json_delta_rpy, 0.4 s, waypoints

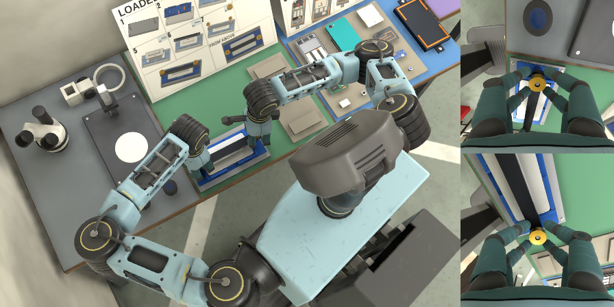R 340 -118 868, 1 0 -100, 82 -57 0, 19, tips 18 -17 131, 19 17 131, -19 17 131, -19 -17 131. L 388 60 868, 0 1 -100, 100 -9 0, 19, tips 19 17 131, 19 -18 131, -19 -17 131, -19 17 131. Base. Camera 24 297 2151, 24 -24 -94, -69 -72 1

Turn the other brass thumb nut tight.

{"right": {"position": {"x": 0.1, "y": -0.7, "z": 0.8}, "rotation": {"roll": 0.0, "pitch": 0.0, "yaw": 64.8}, "index": {"index_x": 0.0, "index_y": -0.2, "index_z": 0.0}, "middle": {"middle_x": 0.0, "middle_y": -0.1, "middle_z": 0.0}, "ring": {"ring_x": 0.0, "ring_y": 0.5, "ring_z": 0.1}}, "left": {"position": {"x": -0.4, "y": -0.9, "z": -0.1}, "rotation": {"roll": -0.4, "pitch": -0.2, "yaw": 64.8}, "thumb": {"thumb_x": 0.0, "thumb_y": -0.1, "thumb_z": 0.0}, "index": {"index_x": 0.0, "index_y": 0.3, "index_z": -0.7}, "middle": {"middle_x": 0.0, "middle_y": -0.4, "middle_z": -0.3}, "ring": {"ring_x": 0.0, "ring_y": -0.1, "ring_z": 0.2}}, "base": {"forward": 0.2, "left": -0.4, "turn_left": 0.0}}
